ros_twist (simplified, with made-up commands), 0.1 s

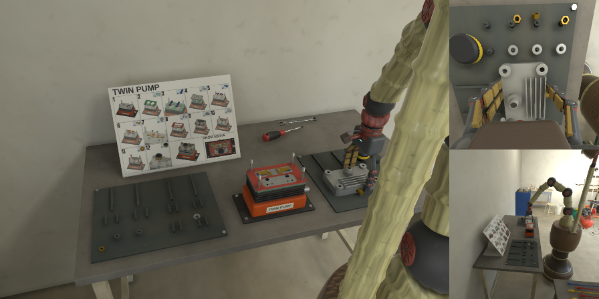R 539 -154 829, -1 0 -100, -99 -12 1, 96. Base. Camera -275 417 1582, 80 -12 -59, -15 -99 0

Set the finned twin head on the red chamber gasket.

twist: {linear: {x: 0.004, y: -0.001, z: 0.061}, angular: {x: 0.00, y: 0.00, z: 0.00}}
gripper: {position: 0.080}
cmd_vel: {linear: {x: 0.000, y: 0.000}, angular: {z: 0.00}}
